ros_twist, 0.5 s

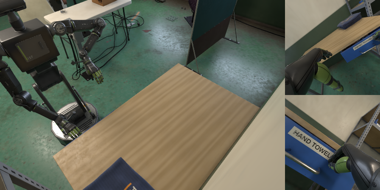R 570 -75 723, 81 12 -57, 56 8 82, 0, tips 15 41 124, 21 51 125, 4 48 124, -12 51 122, -28 52 109. L 350 244 903, 34 -10 -94, -94 0 -34, 96, tips 15 12 123, 21 -106 124, 4 -106 125, -12 -107 122, -27 -101 104. Base. Camera 1343 -127 1849, -50 42 -76, 68 73 -5

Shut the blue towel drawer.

right_twist: {linear: {x: 0.020, y: 0.001, z: -0.001}, angular: {x: 0.00, y: 0.00, z: 0.00}}
right_gripper: {position: 0.000}
right_thumb: {thumb_x: 0.000, thumb_y: 0.000, thumb_z: 0.000}
right_index: {index_x: 0.000, index_y: 0.000, index_z: 0.000}
right_middle: {middle_x: 0.000, middle_y: 0.000, middle_z: 0.000}
right_ring: {ring_x: 0.000, ring_y: 0.000, ring_z: 0.000}
right_little: {little_x: 0.000, little_y: 0.000, little_z: 0.000}
left_twist: {linear: {x: 0.000, y: 0.000, z: 0.000}, angular: {x: 0.00, y: 0.00, z: 0.00}}
left_gripper: {position: 0.096}
left_thumb: {thumb_x: 0.000, thumb_y: 0.000, thumb_z: 0.000}
left_index: {index_x: 0.000, index_y: 0.000, index_z: 0.000}
left_middle: {middle_x: 0.000, middle_y: 0.000, middle_z: 0.000}
left_ring: {ring_x: 0.000, ring_y: 0.000, ring_z: 0.000}
left_little: {little_x: 0.000, little_y: 0.000, little_z: 0.000}
cmd_vel: {linear: {x: 0.000, y: 0.000}, angular: {z: 0.000}}
